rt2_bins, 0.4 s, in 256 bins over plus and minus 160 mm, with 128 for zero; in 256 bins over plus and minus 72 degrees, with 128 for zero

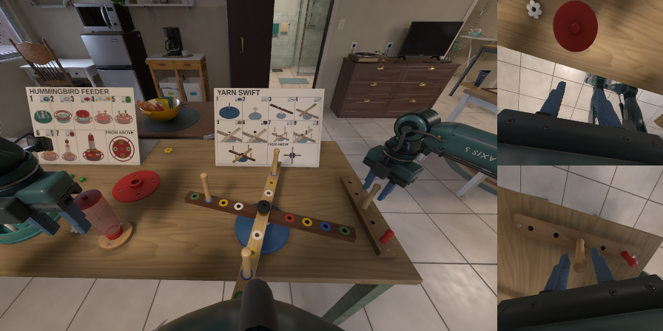R 493 -342 956, 1 0 -100, -86 -51 0, 36. L 296 351 1042, 0 0 -100, 10 -100 0, 48. Base. Camera 114 3 1355, 77 3 -64, 4 -100 0

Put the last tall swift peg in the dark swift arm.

0 128 128 127 128 128 128 171 128 128 128 128 128 128 144 128 128 128
